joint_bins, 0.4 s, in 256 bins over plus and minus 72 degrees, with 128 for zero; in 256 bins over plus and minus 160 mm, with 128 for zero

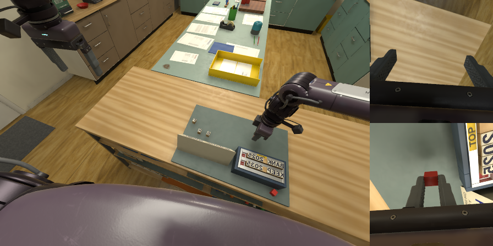R joints 101 48 -118 100 -69 3 73, 479 -244 105, 1 0 -100, -93 37 -1, 21. L joints -9 140 12 100 -77 48 116, 432 398 397, 0 0 -100, 0 100 0, 110. Torso joints 819. Base. Camera 125 14 658, 55 10 -83, 19 -98 0

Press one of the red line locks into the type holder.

130 132 132 158 122 121 137 27 128 128 128 128 128 128 128 255 128 128 128 128
